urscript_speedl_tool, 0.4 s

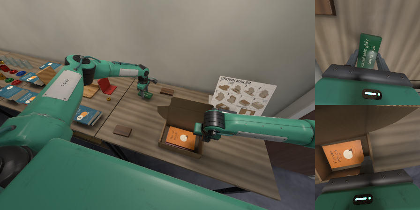R 238 578 256, 13 98 14, 95 -8 -31, 0. L -102 649 655, 0 100 0, -44 0 -90, 54. Base. Camera 711, 0 77 64, 100 0 0

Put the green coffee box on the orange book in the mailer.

speedl(in_tool([0.001, 0.000, 0.000, 0.00, 0.00, 0.00]), a=5) # right
rq_move(254) # right
speedl(in_tool([0.002, 0.000, -0.008, 0.00, 0.00, 0.00]), a=5) # left
rq_move(134) # left
set_base([0.000, 0.000, 0.000])
